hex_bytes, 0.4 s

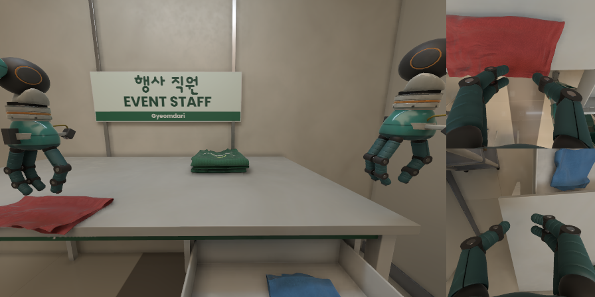R 386 113 326, 0 99 10, -100 0 1, 35, tips 0 -27 146, 12 25 147, -12 25 147. L -409 136 324, 0 100 0, 100 0 -7, 39, tips 0 29 146, 12 -27 147, -12 -28 147. Base. Head 0 9. Camera 1021, 0 15 99, 100 0 0

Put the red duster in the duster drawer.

800800800800800800B908008008008008008008008008008E463586C80981381FB08800800800800800800800800800800800800800800
